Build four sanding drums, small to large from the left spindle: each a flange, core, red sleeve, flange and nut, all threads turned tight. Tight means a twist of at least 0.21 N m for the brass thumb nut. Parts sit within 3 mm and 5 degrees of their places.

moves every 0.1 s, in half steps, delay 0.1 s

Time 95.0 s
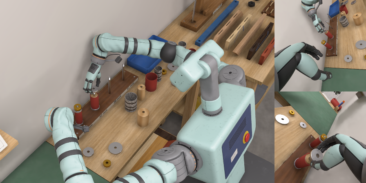C546 R462800545502600498443500418034t512516604i518563605m504563604e543772573 L448773468500600499509499400049t512491605i518430606m503430605e479746380

R504512501
R504516500
R504516500
R502516501t501507499i499496499m500498500
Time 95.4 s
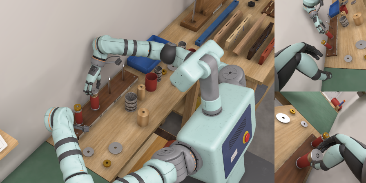C546 R462804545503600498443500418034t512516604i518563605m504563604e543774574 L448773468500600499509499400049t512491605i518430606m503430605e479746380

R502514501t500502500i500499500m500499500
R504510500t500499500i500501500m500501500
R504502500t500499500i500501500m500501500
Rt500498500i500502500m500502500
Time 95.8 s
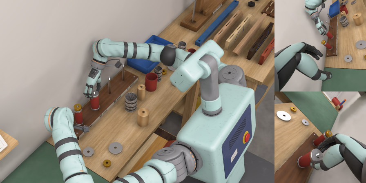C546 R462807545503600498443500418036t513515604i518564605m504564605e543776573 L448773468500600500509499400049t512491605i518430606m503430605e479746380

R503496499t500498500i500503500m500503500
Rt500494500i500506500m500506500
Rt500494500
Rm500503500
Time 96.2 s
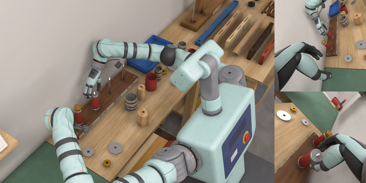C546 R462807545503600498443500418044t512512604i518568605m504569605e543776573 L448773468500600499509499400049t512491605i518430606m503430605e479746380

hold
hold
R504478501
R504462500
R506458491m500500501
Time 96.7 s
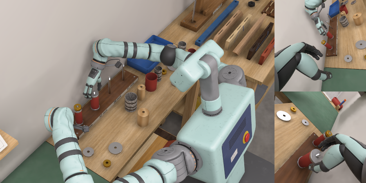C546 R462805545503600498443500418050t512508604i518570605m504570605e543775573 L448773468500600499509499400049t512491605i518430606m503430605e479746380

R507462481500502500500t500504500i500497500m500498501
R512476459500504500500i500498500m500499500
R517498436500506500500t501509500i500495500m500498500
R521514420499508502500t500501500i500499500
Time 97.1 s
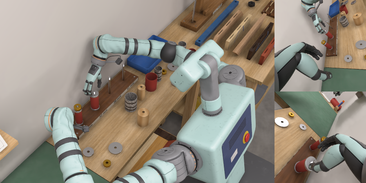C546 R463799538503600499441500419045t512511604i518569605m504569605e543772574 L448773468500600499509499400049t512491605i518430606m503430605e479746380

R523524410499510502500t500506500i500495500m500497500
R524528406500510500500t500498500i499500500m500498500
R522530406500508500500
R522530406499508502500i500501500
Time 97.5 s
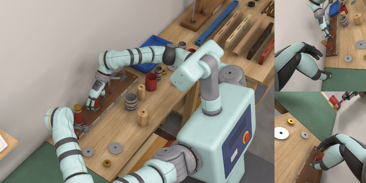C546 R467804521502600499436500423038t513515604i518565605m504567605e543775573 L448773468500600499509499400049t512491605i518430606m503430605e479746380

R524530406499510502500
R523528408500510500500
R522528407500508500500
R522530406501508503500
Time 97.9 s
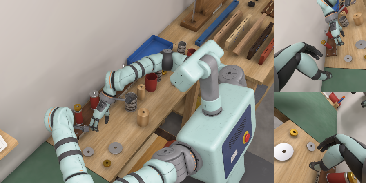C546 R472811501501600499430500428041t513512604i518566605m504567605e540778568 L448773468500600499509499400049t512491605i518430606m503430605e478746380

R523532408501510503500
R520534416499510502500
R519536426500508500500
R515536450
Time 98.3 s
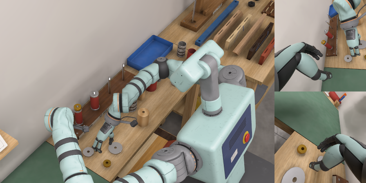C546 R476819481500600500425500433041t513512604i518566605m504567605e534781558 L448773467500600499509499400049t512491605i518430606m503430605e478746381

R510530474499502502500
R506516491
R503502499
R502498501500500500500
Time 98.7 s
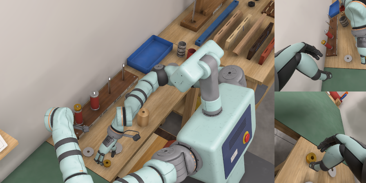C546 R478826473500600500424500435041t513512604i518566605m504567605e533786553 L448773468500600499509499400049t512491605i518430606m503430605e478746381

hold
R503498499
R503508499
R504518501
R504522501
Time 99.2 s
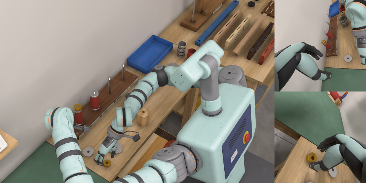C546 R478827473500600500424500435041t513512604i518566605m504567605e533786552 L448773467500600500509499400049t512491605i518430606m503430605e478746381

R502522501t500503500i500497500m500497500
R502516501t500509500i500492500m500492500
R502506501t500502500i500499500m500499500
Rt500506499i500496499m500498499
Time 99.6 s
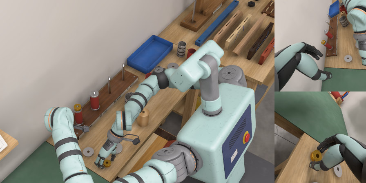C546 R478832473500600500424500435036t513515605i518563605m504564605e534789552 L448773468500600499509499400049t512491605i518430606m503430605e478746381

Rt500503500i500496500m500496500
Rt500504500m500495500
Rt500498500i500501500
Rt500501500i500499500m500501500
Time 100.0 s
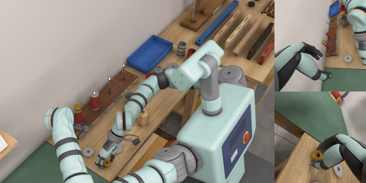C546 R478832473500600500424500435028t513519605i518560605m504560605e534790552 L448773468500600500509499400049t512491605i518430606m503430605e478746381

R504496501t500507499i500496499m500499500
R502480505t501512498i500493499m500497499
R499462513t501509498m500498499
R494448536t501509498i499493499m500496499
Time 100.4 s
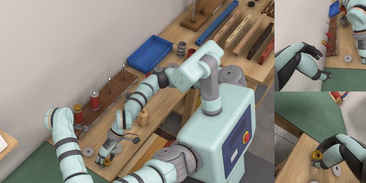C546 R478830474500600500424500435027t513520604i518559605m504559605e534789552 L447773468500600500509499400049t512491605i518430606m503430605e478746381

R490442563
R487442581t501510498i499492498
R484450590t501512498i500491498m500496499
R482454594
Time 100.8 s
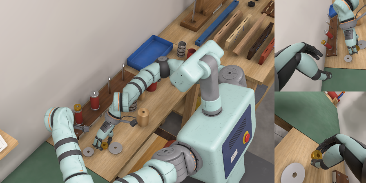C546 R475818488500600500424500435026t513520604i518559605m503559605e536782561 L448773468500600500509500400049t512491605i518430606m503430605e478746381

R482454594t501512497
R482456594
R482456594
R481456596
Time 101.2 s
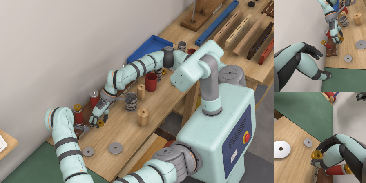C546 R470809509500600500424500435026t513520604i518558605m503559605e542776571 L448773468500600500509500400049t512491605i518430606m503430605e478746380

R481456596
R482456594
R485458593
R485464587
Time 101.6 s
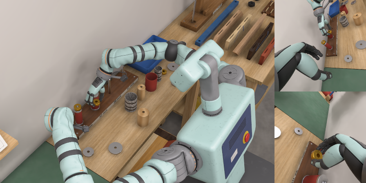C546 R465800530500600500424500435026t513520604i518558605m503559605e546772577 L448773468500600500509499400049t512491605i518430606m503430605e478746380

R488472575
R493492551
R497506529
R499506513
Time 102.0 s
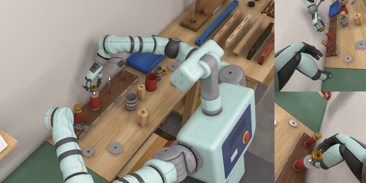C546 R462797544500600500424500435026t513520604i518558605m503559605e547769578 L448773468500600499509499400049t512491605i518430606m503430605e479746380

hold
hold
hold
hold
R504502500
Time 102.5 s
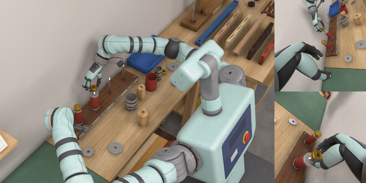C546 R462798545500600500424500435026t513520604i518558605m503559605e547770578 L448773468500600499509499400049t512491605i518430606m503430605e479746380

R504508500499500502500
R504508500
R504506500499500502500
R504508500
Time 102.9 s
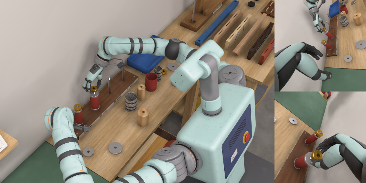C546 R462800545499600500424499435026t513520604i518558605m503559605e548771579 L448773468500600499509499400049t512491605i518430606m503430605e479746380

R502510501
R502508501
R503506499500508500500
R504502500500546500500
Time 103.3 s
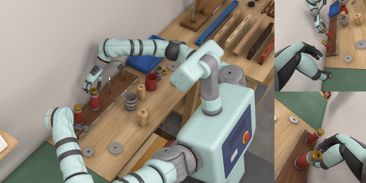C546 R462802545499600500423499436026t513520604i518558605m503559605e548773579 L448773468500600499509499400049t512491605i518430606m503430605e479746380

R504500501500586500500t500509498i499494498m500497499
R504500501500604500500t501503500i500498500m500499500
R504498501499600502500t501499500i500501500m500501500
R502498501501564503500t501498500i500501500
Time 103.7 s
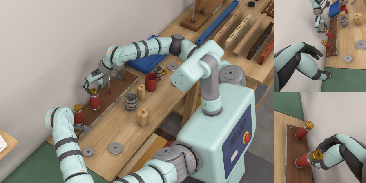C546 R462803545500600500400500493027t512520604i518559606m503560605e551768582 L448773467500600500509500400049t512491605i518430606m503430605e479746380

R503496499t501497500i500501500m500501500
R504494500500504500500t501497500i500502500m500502500
Rt500495500i500506500m500506500 L504496501
Rt500495500i499507500m500506500
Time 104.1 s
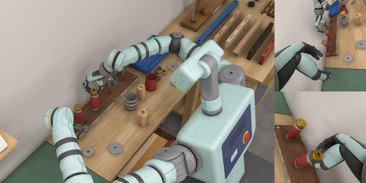C546 R462803545499600500401499512032t513517604i519561606m503561605e549765581 L447773468500600499509499400049t512491605i518430606m503430605e478746381

Rt500496500i499505500
Ri499502500
hold
R502498501500476500500
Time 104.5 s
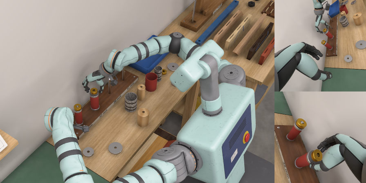C546 R462802545499600501401499512042t513513604i518567606m503567605e549765581 L447773468500600500509499400049t512491605i518430606m503430605e478746381

R502498501500432500500
R504498501500402500500t500501500i500499500m500499500
R504496501500394500500t500509499i500494499m500497499
R507496503497416501500t500503500i500497500m500497500
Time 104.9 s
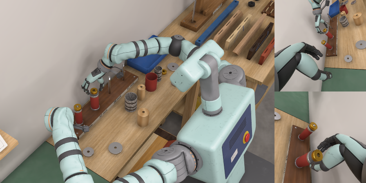C546 R462803545500600500413500451039t513514604i517565605m503566605e550771581 L448773468500600499509499400049t512491605i518430606m503430605e478746380

R515500510500458500500t500507499i500496499m500497499
R509500525t501516497i500489498m500493499
R491498544t500502500i500497500m500499500
R473498535t501507499i499489499m500495499
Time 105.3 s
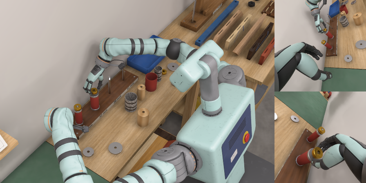C546 R462803548500600499424499435028t513525603i518567605m503563605e549772580 L447773467500600500509500400049t512491605i518430606m503430605e478746380

R461498495t499490502i499494500m500501501
R475498464i500499500
R509496456i500503500
R531496459
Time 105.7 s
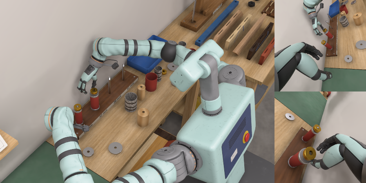C546 R456803546500600500424500435031t511518604i517561605m503562606e544771575 L447773468500600499509499400049t512491605i518430606m503430605e478746381

R537496455500500500500t505500500i500501500
R544496466t510505500
R555496496t509509500
R538498528t503504500
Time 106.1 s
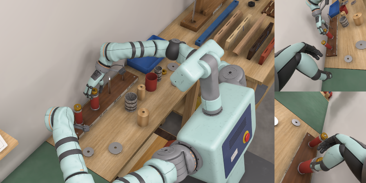C546 R465803539500600500424500435036t512514604i517562605m503562606e548772579 L448773468500600500509500400049t512491605i518430606m503430605e479746380

R498498544t500501500
R469500550t498500500
R461500560m499495498
R462500541m499492498
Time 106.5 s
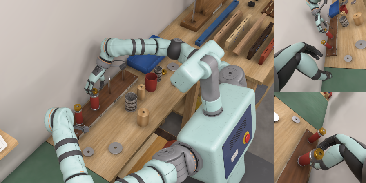C546 R463803547500600500424500435039t513516604i519568606m504567606e550773581 L447773467500600500509500400049t512491605i518430606m503430605e478746380

R459498495i499492499m500497499
R476496463i500497500
R511494455m500501500
R533496459i500501500
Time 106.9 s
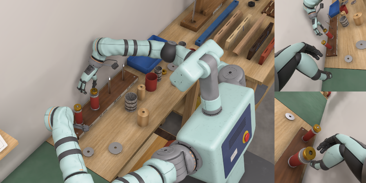C546 R456803546500600500424500435034t512516604i518562605m503562605e543772574 L447773468500600499509499400049t512491605i518430606m503430605e478746381

R535498456
R541496467t508506500
R555496496t508509500
R539498526t503504500
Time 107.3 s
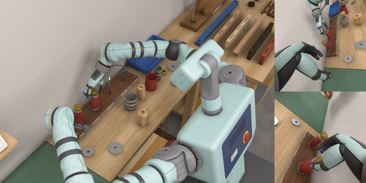C546 R465803540500600501424500435036t512515604i518563605m503563605e548773579 L448773468500600500509500400049t512491605i518430606m503430605e479746380

R498498544t500501500
R469498552
R461500560m499494499
R463500539t499499500i499496500m499491499
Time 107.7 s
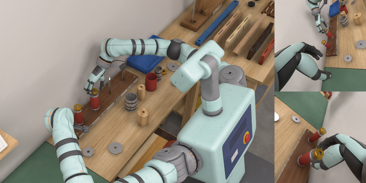C546 R463803548500600500424500435039t514517604i519569605m504567606e550773580 L447773467500600500509500400049t512491605i518430606m503430605e478746380

R459498495i499492500m500497500
R476496463
R511494455i500499500m500501500
R532496457m500501500e518500516
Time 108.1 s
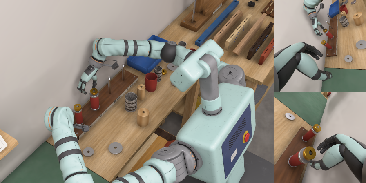C546 R456804546500600500424500435034t512516604i518562605m503562605e543772574 L447773468500600499509499400049t512491605i518430606m503430605e478746381

R535496456i500501500
R543496468t508507500
R555498496t507510500
R539498526t502504500
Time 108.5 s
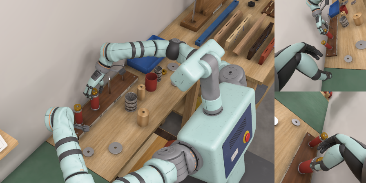C546 R465803540500600501424500435035t513515604i518563605m503563605e548772579 L448773468500600500509500400049t512491605i518430606m503430605e479745380

R498498544t500501500
R469498552
R461500560t499499500
R462500541t499499500m499491499
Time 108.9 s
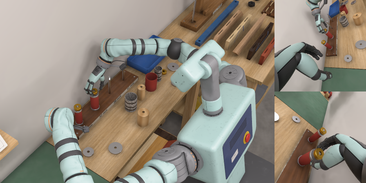C546 R463803547500600500424500435038t514517604i519569606m504567606e550772580 L447773467500600500509500400049t512491605i518430606m503430605e478746380

R459498495i499492499m500497499
R476494463m500499500
R509494454i500499500m500501500
R532496457
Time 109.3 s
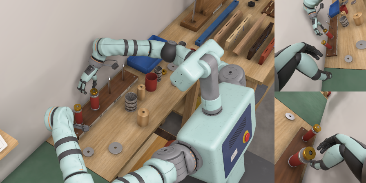C546 R456803546500600500424500435034t512516604i518562605m503562605e544771574 L447773468500600499509499400049t512491605i518430606m503430605e478746381

R537498456
R543498468t509507500
R555496498t507510500
R539498526t502504500
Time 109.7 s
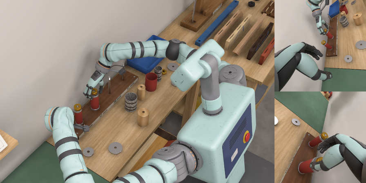C546 R465804540500600501424500435035t513515604i518562605m503563605e548772579 L448773468500600500509500400049t512491605i518430606m503430605e479745380

R498498542t499501500
R469498552t499499500
R461498560t499499500
R462500541m499492499
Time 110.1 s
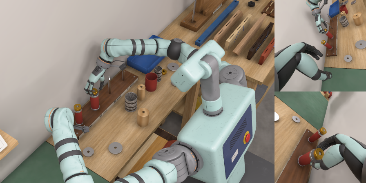C546 R463803547500600500424500435038t513517604i519568606m504567606e550773580 L447773467500600500509500400049t512491605i518430606m503430605e478746380

R459498495i499492499
R467496470m500499500
R485494477i500499500
Ri500501500m500501500
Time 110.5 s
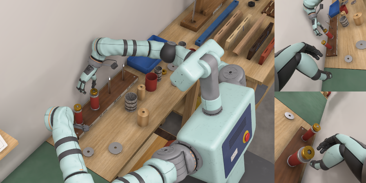C546 R455804547500600500424500435033t513516604i518562605m503562605e543771573 L447773468500600499509499400049t512491605i518430606m503430605e478746381

hold
hold
R520498487
R536498469
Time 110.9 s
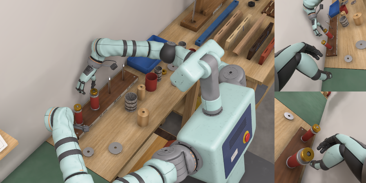C546 R456804546500600500424500436034t511516604i518563605m503563605e544772574 L447773468500600499509499400049t512491605i518430606m503430605e478746380

R538496459e518500520
R537496455t507503500
R549496479t509508500
R552496514
